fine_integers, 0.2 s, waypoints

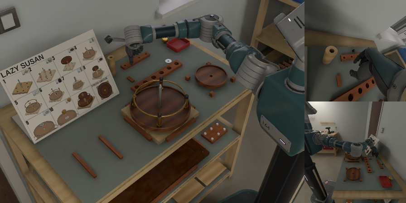R 276 -701 97, 0 0 -100, -43 -90 0, 14, tips 15 26 124, 16 67 125, 6 44 74, -10 40 66, -21 39 60. Base. Camera 773 457 1066, -33 -63 -70, -89 46 0
27642,-70055,9705,-30613,6909,-65,1391,1511,2639,12423,1555,6703,12547,626,4358,7444,-967,4027,6580,-2089,3873,5998,0,0,0

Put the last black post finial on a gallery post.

25084,-75896,7956,-29214,11520,-62,1400,1522,2667,12426,1543,6678,12547,622,4346,7439,-976,4015,6517,-2062,3865,6004,14,7,-1
